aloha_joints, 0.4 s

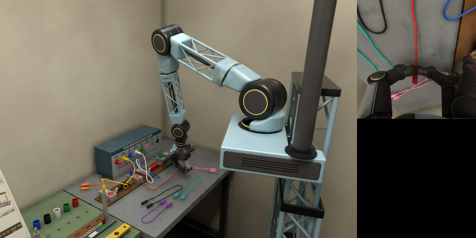R joints 23 64 -15 120 -25 -11 30, 458 -345 39, 3 -19 -98, 83 -54 13, 0, tips 0 -13 158, 30 115 165, 0 8 160, -30 114 166. Torso joints 736. Base. Camera 78 1042 832, 26 -91 -32, -96 -28 1
[0.401, 1.109, -0.257, 2.097, -0.437, -0.189, 0.517, 0.00, 0.000, -0.013, 0.158, 0.030, 0.115, 0.165, 0.000, 0.008, 0.160, -0.030, 0.114, 0.166, 0.736, 0.000, 0.000, 0.000]

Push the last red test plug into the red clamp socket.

[0.347, 0.996, -0.227, 2.148, -0.298, -0.109, 0.637, 0.00, 0.000, -0.005, 0.153, 0.030, 0.113, 0.166, 0.000, -0.006, 0.152, -0.030, 0.117, 0.164, 0.736, 0.000, 0.000, 0.000]
